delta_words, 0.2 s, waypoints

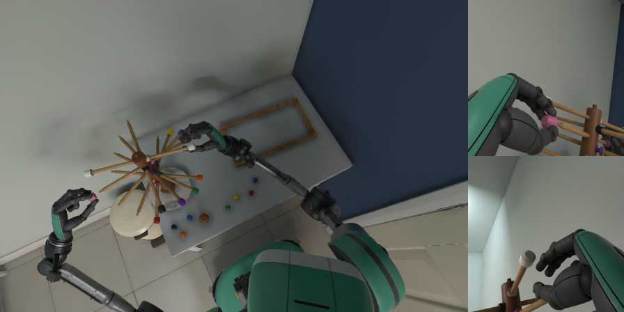R -150 744 307, -87 -26 -43, -3 -83 56, 14, tips 15 32 125, 24 61 125, 6 61 125, -10 40 67, -22 39 59. L -409 758 148, 79 2 61, 38 76 -53, 11, tips 15 -33 124, 24 -57 125, 6 -61 125, -10 -43 56, -22 -42 51. Base. Camera 1079, -1 94 34, 100 1 0

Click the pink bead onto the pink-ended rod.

R right 0 close 1t500500500i500501500m500500500r500500500l500500500 L away 1 tipaway 0 close 11t501488497i498508497m500504498r500500500l501501501 B500500500
